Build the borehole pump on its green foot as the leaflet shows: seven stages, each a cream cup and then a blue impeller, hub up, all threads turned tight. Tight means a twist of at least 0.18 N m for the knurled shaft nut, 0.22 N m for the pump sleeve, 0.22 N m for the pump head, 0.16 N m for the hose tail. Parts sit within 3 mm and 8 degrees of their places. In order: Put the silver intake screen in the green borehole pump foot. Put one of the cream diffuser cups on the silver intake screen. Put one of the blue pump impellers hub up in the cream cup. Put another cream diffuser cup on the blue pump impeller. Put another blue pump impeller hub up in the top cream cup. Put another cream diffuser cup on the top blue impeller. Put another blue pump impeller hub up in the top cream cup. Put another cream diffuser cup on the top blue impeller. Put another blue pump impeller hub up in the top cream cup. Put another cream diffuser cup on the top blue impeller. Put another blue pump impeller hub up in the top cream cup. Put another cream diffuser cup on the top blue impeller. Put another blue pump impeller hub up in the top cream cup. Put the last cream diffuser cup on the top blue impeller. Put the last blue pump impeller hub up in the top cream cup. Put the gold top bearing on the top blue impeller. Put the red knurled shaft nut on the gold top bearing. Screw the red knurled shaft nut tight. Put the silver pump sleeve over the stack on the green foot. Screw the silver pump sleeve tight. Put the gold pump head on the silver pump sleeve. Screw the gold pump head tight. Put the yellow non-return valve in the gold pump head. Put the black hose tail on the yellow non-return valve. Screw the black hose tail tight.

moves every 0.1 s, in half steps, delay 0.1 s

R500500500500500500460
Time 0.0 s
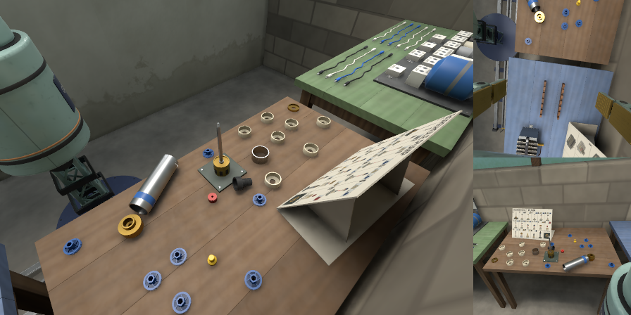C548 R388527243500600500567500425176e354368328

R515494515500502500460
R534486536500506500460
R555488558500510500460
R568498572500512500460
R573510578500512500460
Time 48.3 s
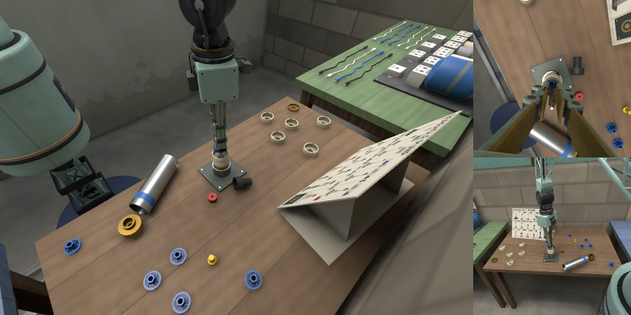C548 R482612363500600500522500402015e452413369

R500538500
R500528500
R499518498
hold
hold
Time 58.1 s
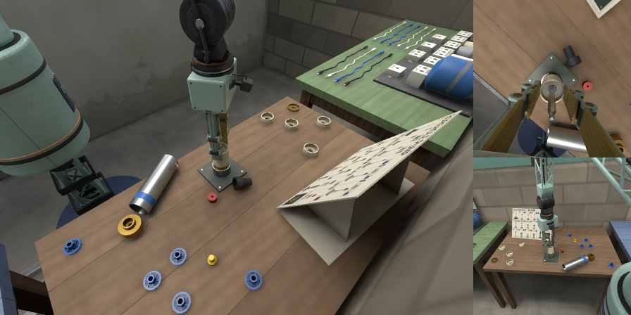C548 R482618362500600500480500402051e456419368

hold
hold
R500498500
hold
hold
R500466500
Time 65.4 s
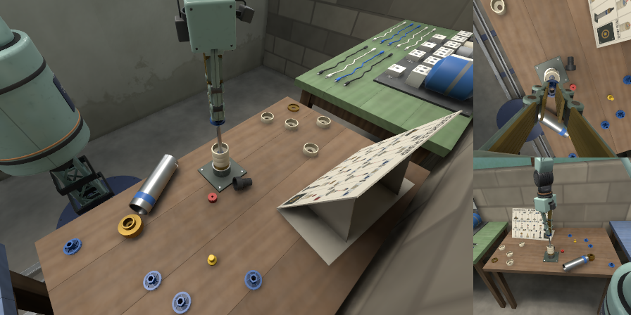C548 R482588362500600500520500402015e437396372

R500530500
R498528501
R500534500500498500500
R500544500500498500500
R500554500
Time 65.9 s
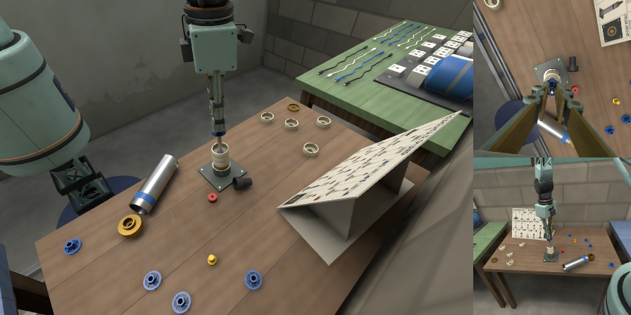C548 R482596362499600500521500402015e442401371

R500558500
R500556500
R500544500
R499534498
R499524498
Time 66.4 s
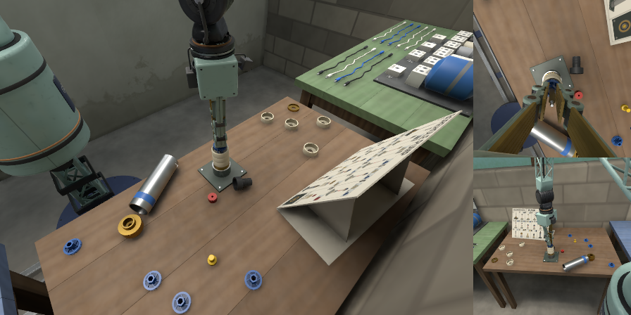C548 R482611362500600500521500402015e452413369

R500520500
R500510500
R500502500
hold
hold
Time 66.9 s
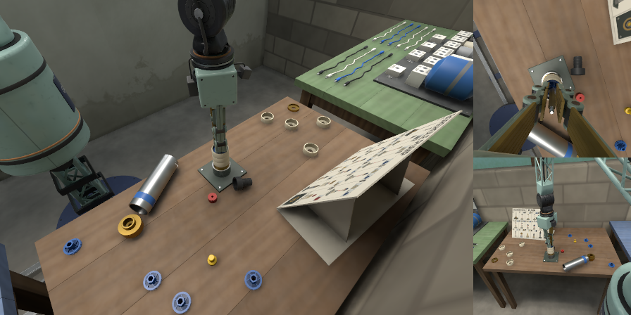C548 R482614362500600500521500402015e454415368

R500500500500500500514
hold
hold
hold
hold
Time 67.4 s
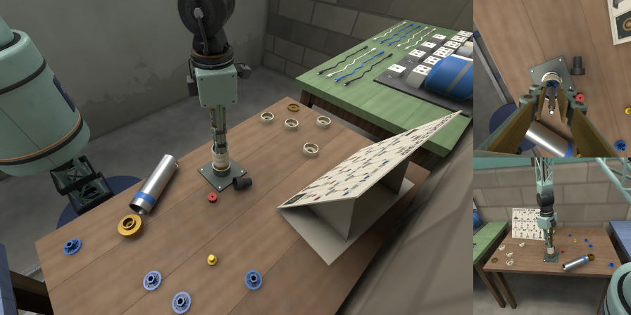C548 R482614362500600500521500402029e454415368

hold
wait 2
R500468500
R500430500
R498402501
R502398503500500500540
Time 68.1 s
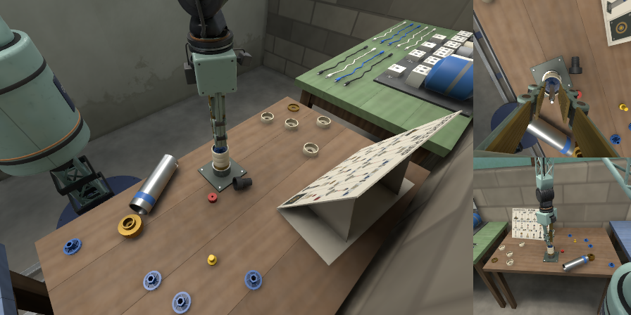C548 R482604362501600500521500402029e449409369

R512408518501502502500
R525426541501504502500
R544464567499506503500
R555498586499506503500
R561522592501508502500
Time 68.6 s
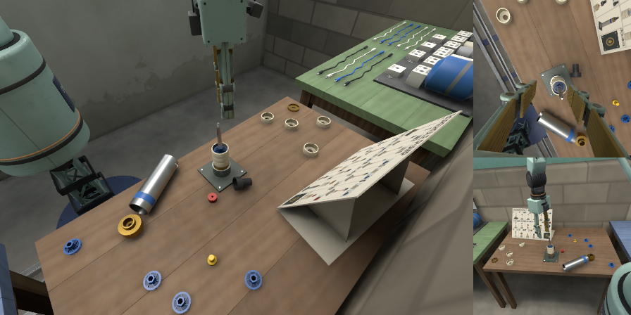C548 R489586373501600499518499402069e436394379

R561532592503508501500
R558538591502508499500
R559546589503508496500
R555552586503508496500
R552554585503508498500
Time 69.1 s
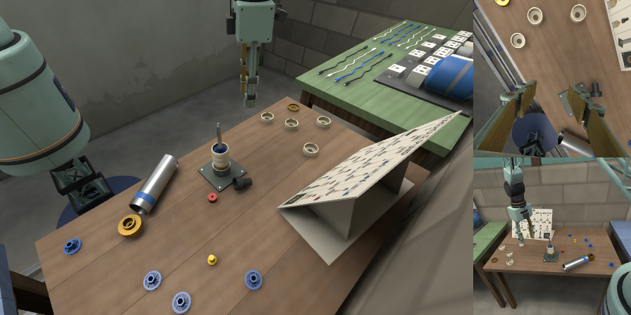C548 R506597399499600498509499400069e451408399

R551560584503508498500
R551566579503508496500
R547570577504508495500
R545576573504508495500
R541582566503508496500
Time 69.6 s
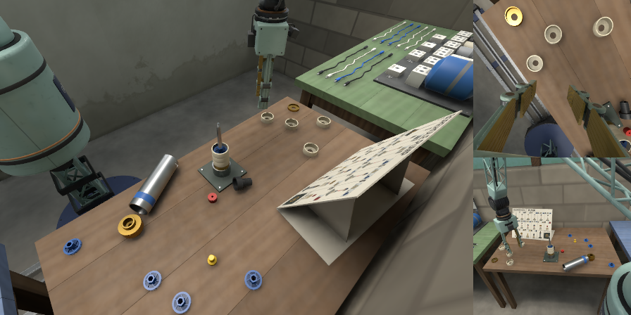C548 R518612419498600499502499400069e461423411

R539586561502506495500
R530582545502506495500
R519572530504506495500
R509544516
hold
